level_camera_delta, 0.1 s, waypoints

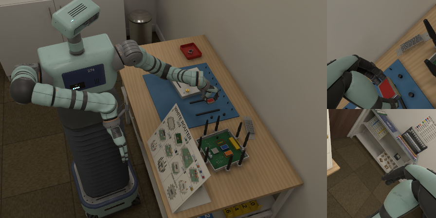R -142 1058 728, 0 100 0, 40 0 -92, 81, tips 13 -10 103, 18 89 104, 3 90 105. L 279 1219 1164, -1 100 0, -92 0 -40, 35, tips 13 -14 105, 18 -62 105, 3 -62 105. Base. Camera 1405, 2 74 67, 100 -2 0

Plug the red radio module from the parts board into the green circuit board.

R500500501500500500500 L500500501500501500486t501482497i500510498m500506498 B582500500
